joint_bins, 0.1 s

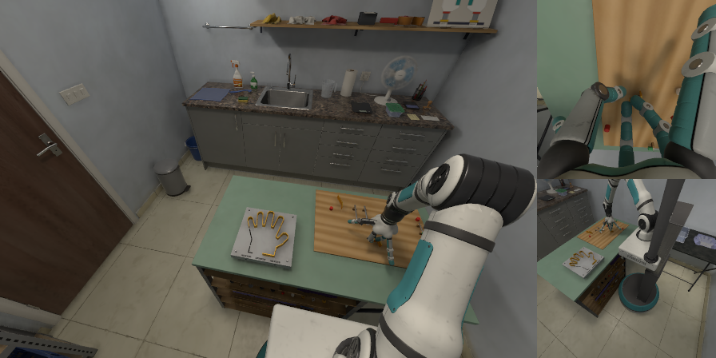R joints 20 40 106 0 34 29, 547 -173 914, 0 0 -100, 66 -75 0, 13, tips 0 -14 147, 113 -37 129, 8 12 147, -9 12 146, -109 -35 133. Torso joints 763. Base. Head 11 44. Camera 23 202 1714, 70 14 -70, 20 -98 0

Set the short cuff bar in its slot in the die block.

132 131 122 127 131 147 20 128 128 128 128 128 128 128 128 128 128 128 128 128 128 128 128 128 128 128 128 128
